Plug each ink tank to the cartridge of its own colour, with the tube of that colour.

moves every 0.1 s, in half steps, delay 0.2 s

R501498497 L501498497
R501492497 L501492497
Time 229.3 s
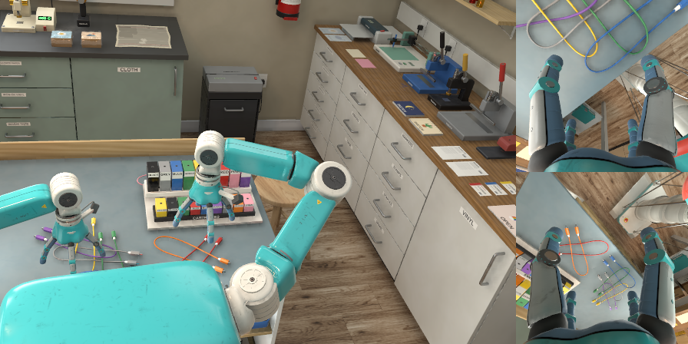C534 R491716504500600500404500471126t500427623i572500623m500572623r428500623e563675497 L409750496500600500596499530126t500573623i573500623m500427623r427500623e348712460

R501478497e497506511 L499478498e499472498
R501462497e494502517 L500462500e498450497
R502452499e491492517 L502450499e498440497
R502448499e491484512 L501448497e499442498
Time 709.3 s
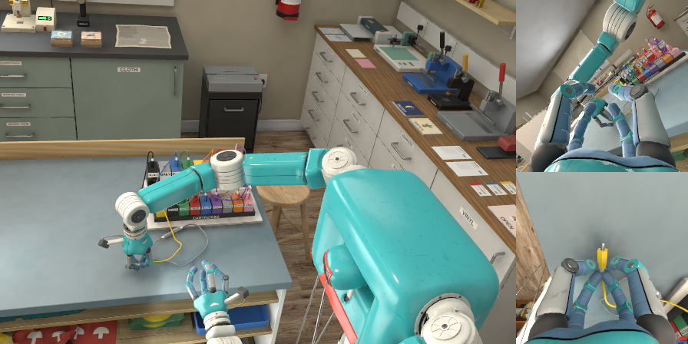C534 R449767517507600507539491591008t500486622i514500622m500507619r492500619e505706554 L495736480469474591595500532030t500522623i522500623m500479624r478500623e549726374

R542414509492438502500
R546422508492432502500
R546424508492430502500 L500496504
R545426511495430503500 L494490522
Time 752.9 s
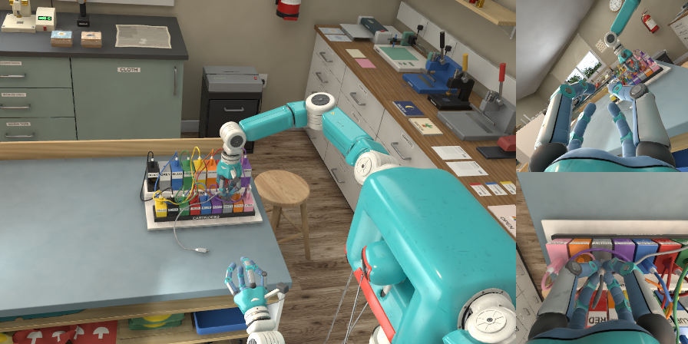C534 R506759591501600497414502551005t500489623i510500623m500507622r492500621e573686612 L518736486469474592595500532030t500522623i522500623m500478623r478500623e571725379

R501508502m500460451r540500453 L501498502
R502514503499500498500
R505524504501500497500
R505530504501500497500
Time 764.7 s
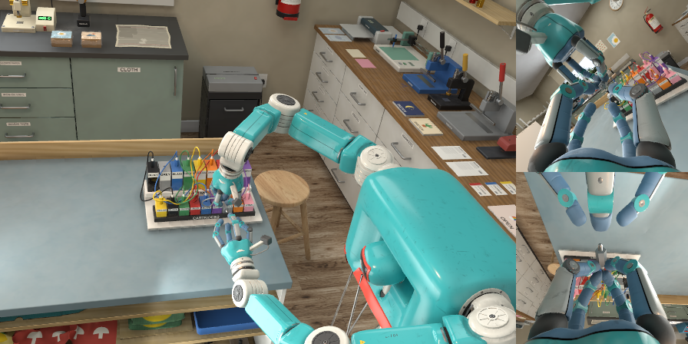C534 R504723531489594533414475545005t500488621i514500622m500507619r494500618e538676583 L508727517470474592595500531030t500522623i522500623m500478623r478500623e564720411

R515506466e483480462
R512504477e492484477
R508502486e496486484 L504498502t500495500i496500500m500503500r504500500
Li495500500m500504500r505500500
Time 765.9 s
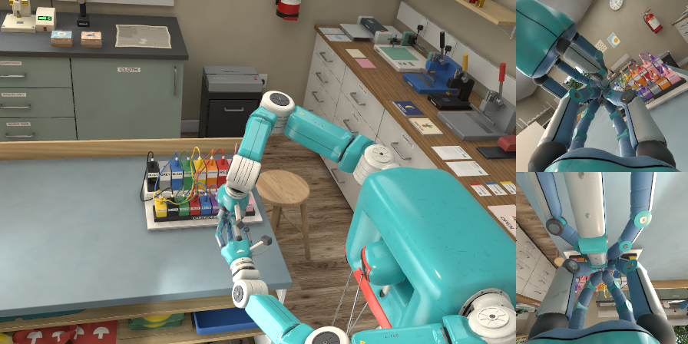C534 R506725524488591540417468547005t500488621i513500622m500507619r494500618e533670573 L508727517470474592595500531010t500511624i510500624m500487624r486500624e564720411

Lt500498499i497500499m500502499
Lt500493496i494500496m500508496r508500496
Lt500489495i488500493m500515493r515500493
Lt500488493i484500490m500518490r519500490
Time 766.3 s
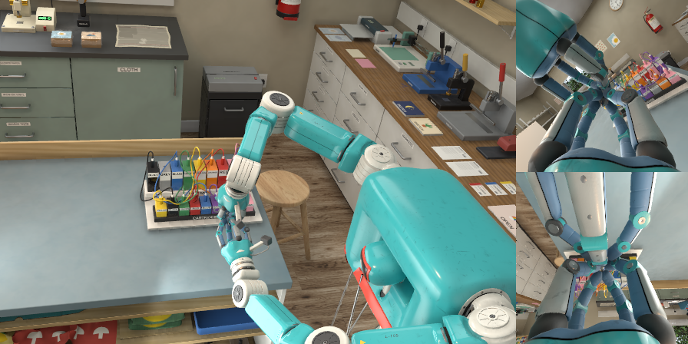C534 R506725524488591540417469546005t500488621i513500622m500507619r494500618e533670573 L508727517470474592595500531008t500510623i507500623m500489623r485500623e564720411

hold
R503494501 Lt500489494i486500491
R503492501t500507496r505500497e502490499 Lm499516490r517500491
R502492499t500504498i491500495m500499499r501500499e502488499 Lm499516490
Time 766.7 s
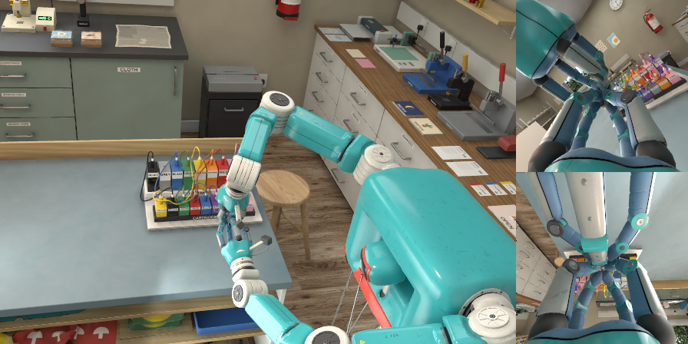C534 R506724524488591540417469546005t500488621i513500622m500507619r494500618e533670573 L508727517470474592595500531005t500509623i506500622m500490623r486500623e564720411

Rt500497501i500500499m500507503r493500503 Lm499516490r518500490
Rt500493502i506500501m500512505r488500505
Rt500492502i506500501m500512504r488500504 Lt500493496i491500495m499511494r513500494
Ri506500501 Lm499511494
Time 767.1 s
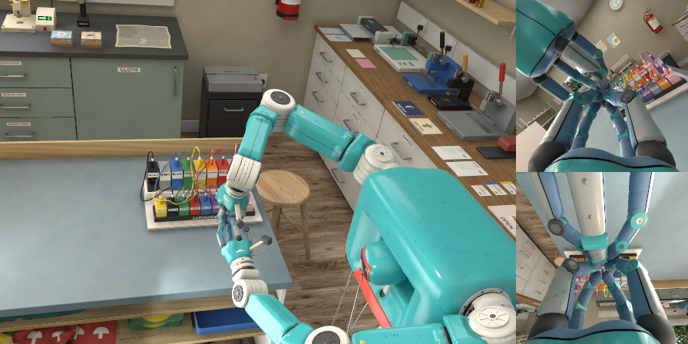C534 R506724524488591540417468546017t500484623i516500622m500514622r486500622e533669573 L508727517470474592595500531005t500509623i506500622m500490623r486500623e564720411

Ri503500501r496500501 Lm498511494r514500493
Ri501500500 Lm498511494
R501498502497500499500t500497500i503500500m500504500r496500500 Lm498512494
R500498504484498495500 Lt499492496m498512494
R500498509465496490500 Li490500494m498512493r515500492
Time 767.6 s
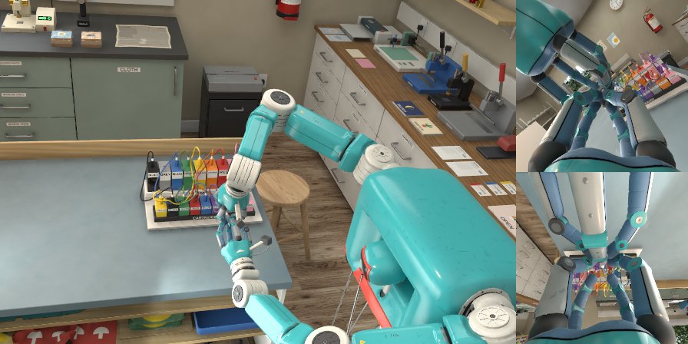C534 R506724524488591540417469546027t500479623i520500623m500520623r480500623e533669573 L508727517470474592595500531006t500509623i506500623m500490623r485500623e564720411

R499498514443494484500 Lt499492496m498513493r516500492
R497500515428492479500 Lm498513493
R495500516422492475500 Lt499491495i489500494m497513493r516500491
R495500516422492475500 Lt499491495m497513492r517500491
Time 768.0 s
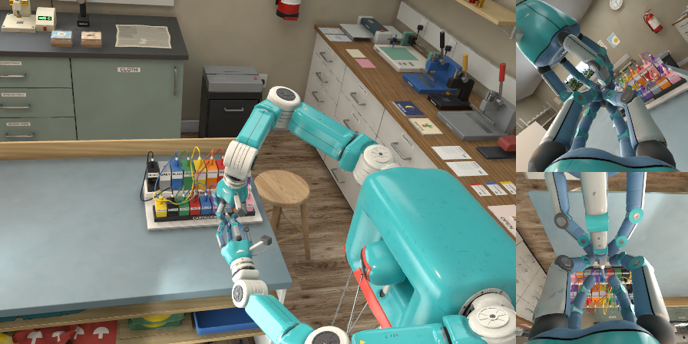C534 R506724525498600501413498549033t500477623i523500623m500523623r477500623e543671588 L508727517470474592595500531006t500509623i506500623m500490623r485500623e564720411

R495500515422492475500 Lt499491495i489500493m497514492
R496502509423494474500 Lt499490495i488500493m497514492
R499506503422496473500 Lt499490495m497514492r518500490
R501506497421498474500e512550514 Lt499490495m497515492
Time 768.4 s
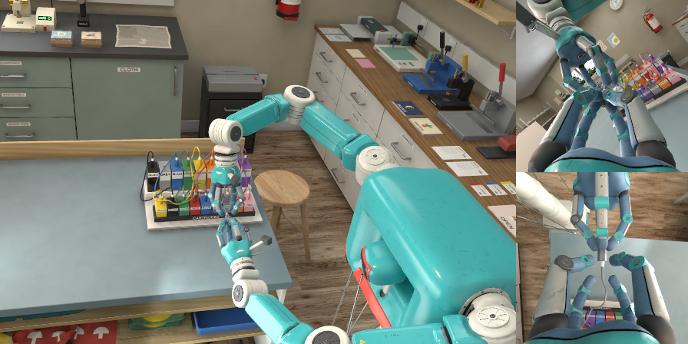C534 R505725527518583446415540533033t500477623i523500623m500523623r477500623e554678600 L508727517470474592595500531006t500509623i506500622m500490623r486500623e564720411

R503506494423500474500e506572506 Lt499490494m497515492
R504506491430500478500e504600500 Lt499490494i487500492m497515491
R508508486449500483500e507594496 Lt499490494m497516491r519500489
R508504482469500490500t500505500i495500500m500496500r504500500e505564493 Lt499490494m497516491
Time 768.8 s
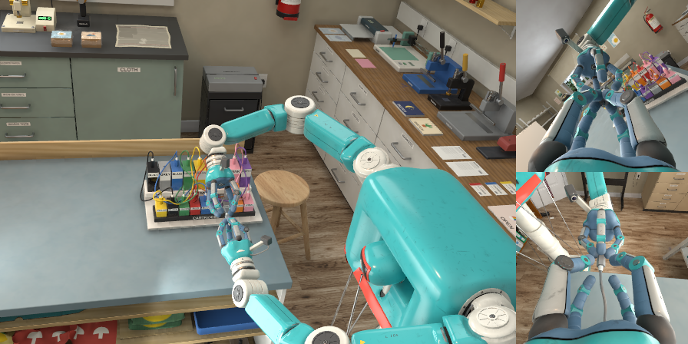C534 R505726525529537412425566502033t500477623i523500623m500523623r477500623e555694602 L508727517470474592595500531005t500509623i506500622m500490623r486500623e564720411

R508502486485500495500t500506500m500495500r505500500e502534495 Lt499489494m497516491
Rt500506500i494500500m500495500e501514497 Lt499489494m497516491
R503498498t500506500i494500500m500495500r505500500 Lt499490494m497516490
Rt500506500i494500500m500495500r505500500 Lt499490494m496516491
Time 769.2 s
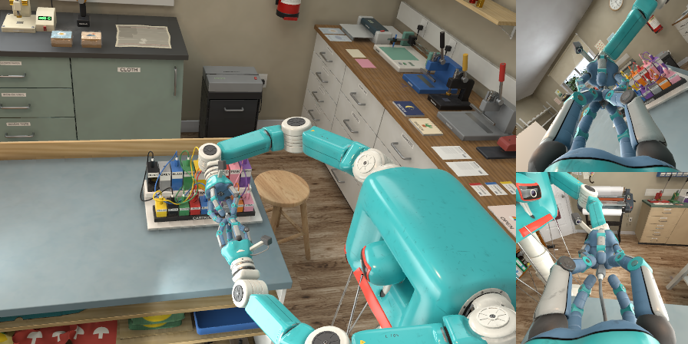C534 R506727523530522407428569493025t500481624i519500623m500520623r480500623e556703601 L508727517470474592595500531005t500509623i506500622m500490623r486500623e564720411

Rt500506500i494500500m500495500r505500500 Lt499490494m496516491
Rt500506500i494500500m500495500r505500500 Lt499490494m496516491
Rt500506500i494500500m500494500r503500500 Lt499490494i488500493m496516491
Rt500506500i494500500m500494500r500500499 Lt499490494m496516491
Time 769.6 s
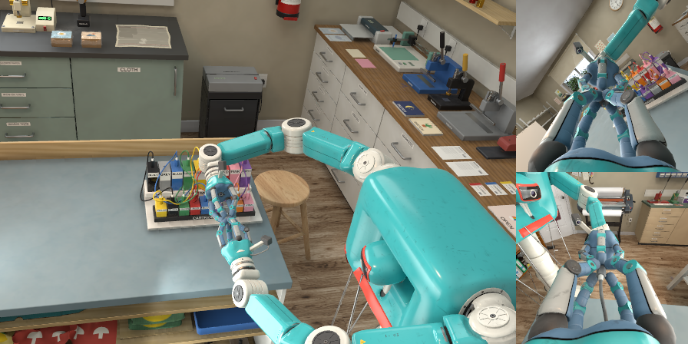C534 R506727522530522407428569493011t500489624i512500624m500514623r485500624e556703601 L508727517470474592595500531005t500509623i506500622m500490623r486500623e564720411

Rt500501499i493500499m500499499r500500499 Lt499490494m496516491
Rt500504498i496500498m500495498r504500499 Lt499490494m496516491
Rt500508495i491500494m500489494r511500495 Lt499490494m496515491
Rt500512493i486500491m500483491r517500492 Lt499489494m496515491
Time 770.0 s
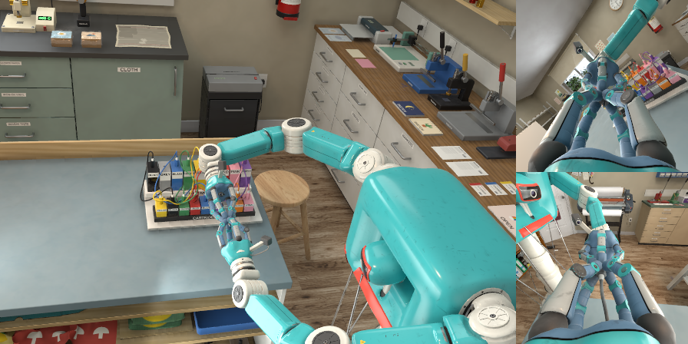C534 R506726523530522407428569493009t500491625i509500625m500513624r484500623e556703601 L508727517470474592595500531005t500509623i506500622m500490623r486500623e564720411

Rt500514492i483500490m500480489r519500490 Lt499490494m496515491
Ri484500490 Lt499490494m496515491
Lt499490494m496515491
Lt499490494i489500493m496515491
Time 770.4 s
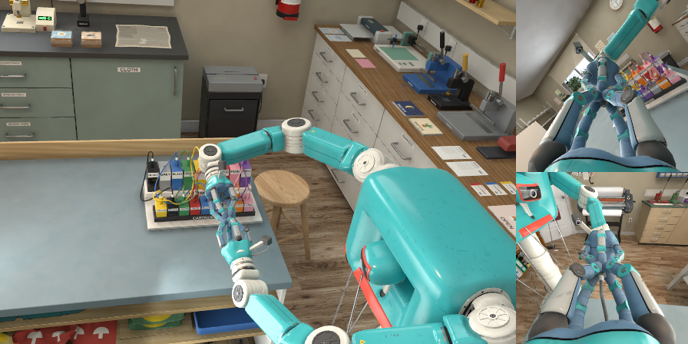C534 R506727522530522407428569493006t500493623i507500623m500512624r486500623e556703601 L508727517470474592595500531005t500509623i506500622m500490623r486500623e564720411

Lt499490494m496515491
Lt499490495m496515491
Rt500516490i480500486m499476484r523500486 Lt499492496i492500496m497512494r515500492
R501498502t500526480i467500470m499463468r536500470 Lt500497499i497500499m499504498r505500498
R500496504499498503500t500534467i459500450m500456448r544500451e502510499 L500496500t500501500i501500500m500499500r499500500
R496488521r544500449e502512499 Lt500502500i502500500m500498500r498500500
R490478543505500502500e507502505 L502496499498498501500t500503499i503500499m500497499r497500499
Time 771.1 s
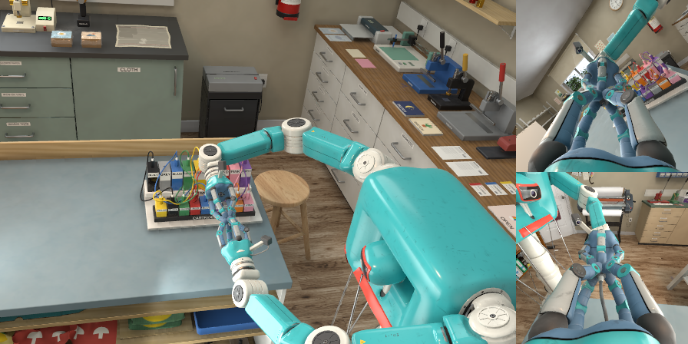C534 R506726523531522407428569492003t500494623i505500622m500511623r486500623e556704601 L508727517470474592595500531008t500510624i507500623m500489623r484500623e564719411

R483470572516502505500i461500452m499457449r545500449e508490509 L502498499t500504499i504500499m500496499r496500499
R482468593530500508500t499533468m499457449e506474510 L504498495t500510500i513500500m500490500r491500500
R486476605547502515500e511442519 L509504479i512500501r495500500
R489484605563504517500 L516510456r498500500
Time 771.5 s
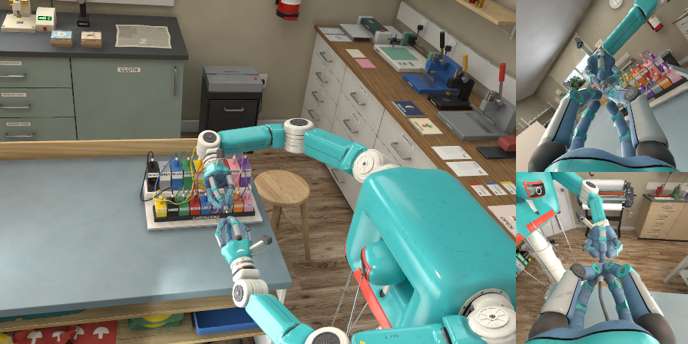C534 R503722537530534411425567501002t500494622i505500622m500510623r486500623e558702602 L508727517469475592595500532018t500516623i512500622m500485622r480500622e564720410

R495488604569504521500 L526520425i505500501r501500500
R494490602569506521500 L535524404
R495492593564506519500e520436511 L536526401
R496494583556504517500 L533522412
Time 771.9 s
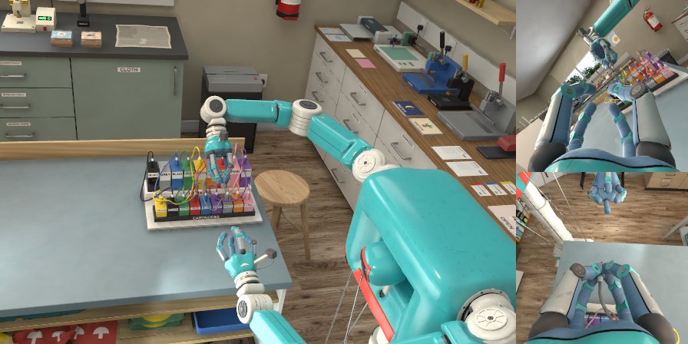C534 R500721561519576437418547532002t500494622i505500622m500510623r486500623e562686607 L513731502469475592595500532029t500522623i521500623m500479623r478500623e566724394

R498496561540502514500t499533468i461500453m499457449r545500448 L525516435
R499498542528502509500t499533468m499457449 L517512458502502499500
R498496522515502505500t499533468m499457449 L507502480
Rt499533468m498457449
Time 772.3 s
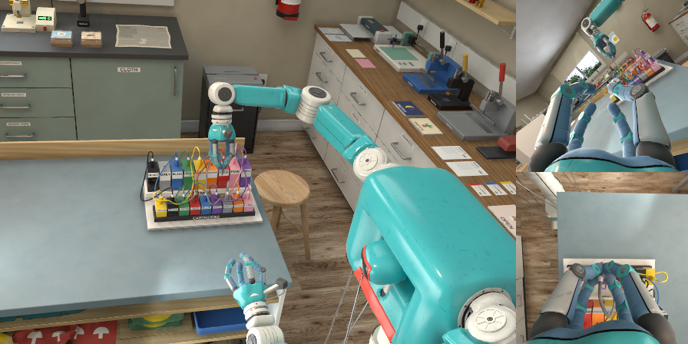C534 R499720575509593465415525546002t500494622i505500622m500510623r486500623e566678608 L518736487469474592595500532030t500522623i522500623m500478623r478500623e571725380

Rt499532468m498457449
R503498501500500500500t499532468m498457449r545500447
Rt499532468m498457449
Rt498532469i461500454m498457449
R502498499t498532469m498457449
R502500499t498532469m498457449 L500496500
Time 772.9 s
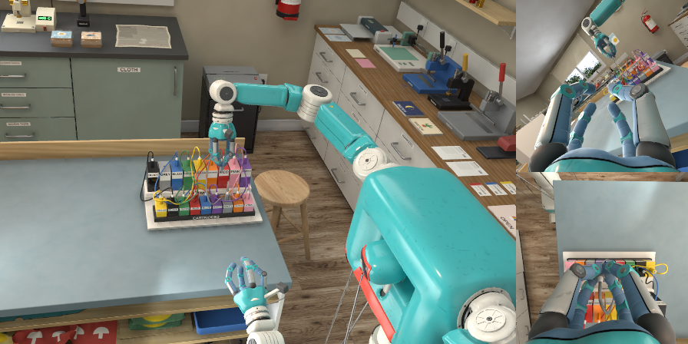C534 R499720576508594467415524547002t500494622i505500622m500510623r486500623e566678608 L518736486470474592595500531030t500522623i522500623m500478623r478500623e571725380

Rt498532469m498457449
Rt498532469m498457449
Rt498532469i461500455m498457449
Rt498532469m498457449
Rt498532469m498457449 B503500500
Rt498532469m498457448r545500446 B514500500
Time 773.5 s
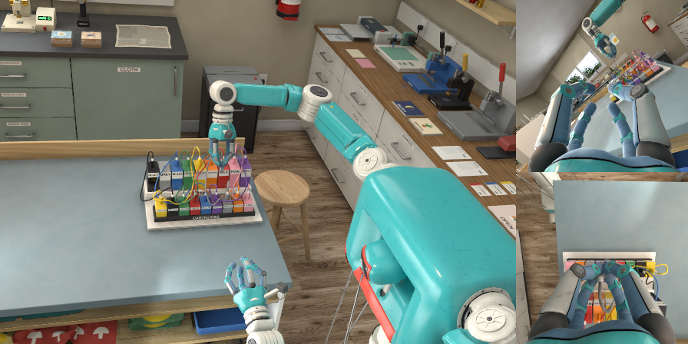C534 R499721576508594467415524547002t500494622i505500622m500510623r486500623e566678608 L518736486470474592595500531030t500522623i522500623m500478623r478500623e571725380

Rt498532469m498457448 B528500500
Rt498532469m498457448 B539500500
Rt498532469i462500456m498457448 B549500500
Rt498532469m498457448 B557500500
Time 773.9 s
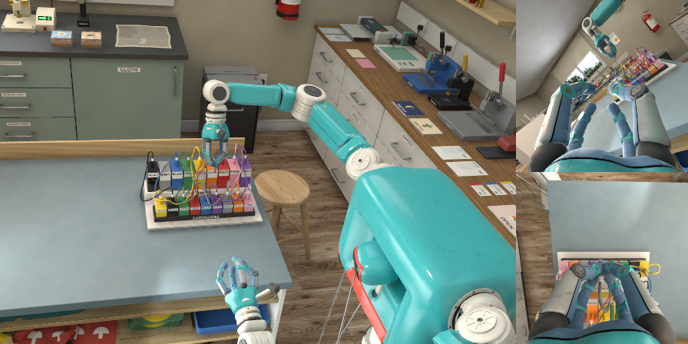C534 R486721573508594467415524547002t500494622i505500622m500510623r486500623e555678606 L505736483470474592595500532030t500522623i522500623m500478623r478500623e560725377

Rt498532469m498457448 B560500501
Rt498532470m498457449 B558500501
Rt498532470i462500457m498457449 B552500501
Rt498532469m498457448 B543500501
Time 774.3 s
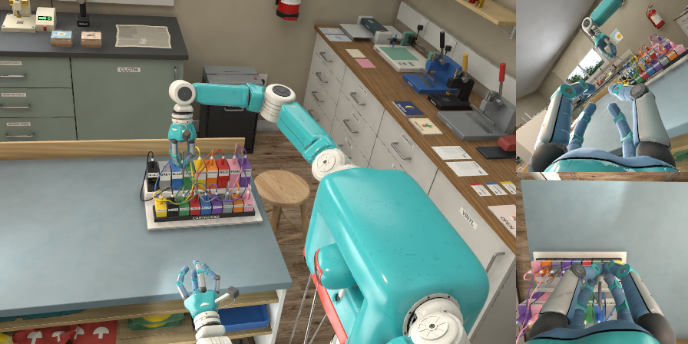C534 R461721567508594467415524547002t500494622i505500622m500510623r486500623e531678600 L480736477470474592595500532030t500522623i522500623m500478623r478500623e536725371

Rt498532469m498457448 B532500501
Rt498532469m498457448r545500445 B517500501
Rt498532469m498457448
Rt498532470i462501458m497457449
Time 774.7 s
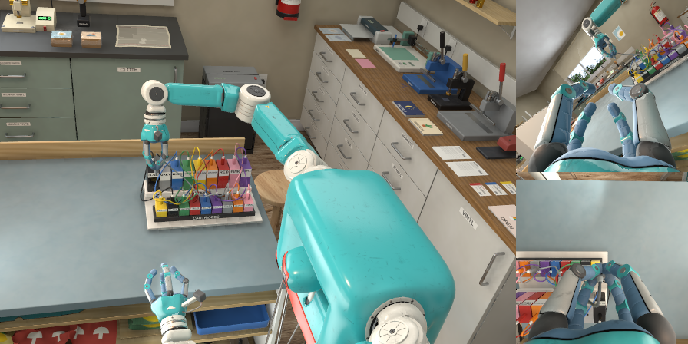C534 R450721564508594467415524547002t500494622i505500622m500510623r486500623e518678597 L469736474470474592595500531030t500522623i522500623m500478623r478500623e523725368

Rt498532470m497457448r545500446
Rt498532470m497457448
Rt498532470m497457448
Rt498532470m497457448r545500445
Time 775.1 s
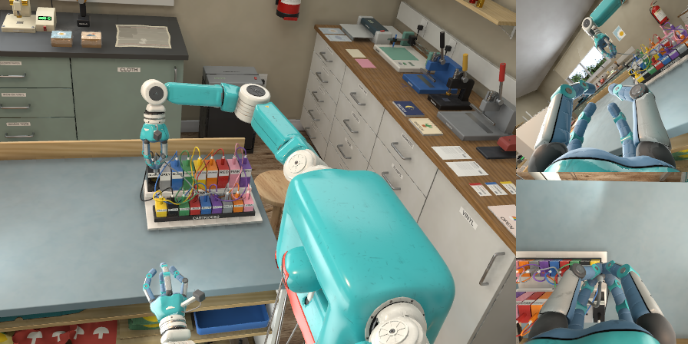C534 R450721564508594467415524547002t500494622i505500622m500510623r486500623e517678597 L469736474469474592595500532030t500522623i522500623m500478623r478500623e522725368

Rt498532470i462501459m497457448
Rt498532470m497457448
Rt498532470m497457448
Rt497532470m497457448
